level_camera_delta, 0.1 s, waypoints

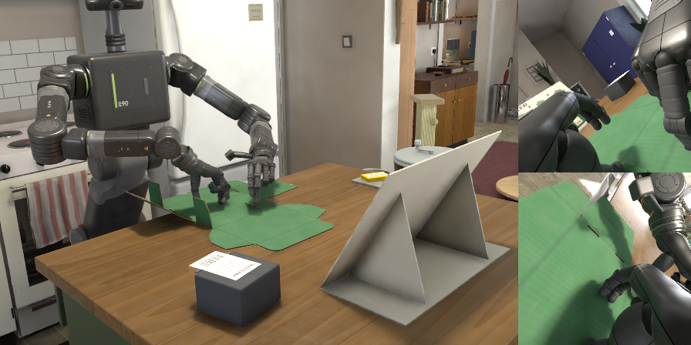R -156 503 1436, 13 98 -13, 77 -2 63, 56, tips 15 11 124, 24 82 125, 6 81 125, -10 40 66, -22 39 60. L -29 475 1402, -4 76 -65, 4 65 76, 51, tips 15 -15 124, 23 -81 125, 6 -82 125, -10 -40 66, -21 -39 60. Base. Camera 521, -1 28 96, 100 4 0

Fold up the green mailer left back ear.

R498512500503499499485t501503501i500499501m500500500r500500500l500500500 L501483523500500500502t501502500i500500500m500500500l500500500 B500500500
